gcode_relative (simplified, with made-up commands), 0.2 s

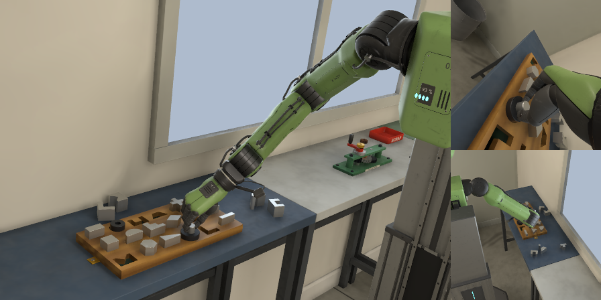R 316 -458 55, 3 -38 -93, 100 5 1, 8, tips 15 30 124, 16 61 125, 7 45 63, -10 43 55. Camera 1169 506 786, -65 -67 -37, -74 66 12

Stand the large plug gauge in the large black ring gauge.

G91 G1 X-1.0 Y-0.3 Z-0.9 A-0.1 B-0.2 C0.0 S0.0
M100 (thumb) -1.0 -9.0 3.5
M100 (index) -1.1 7.9 3.5
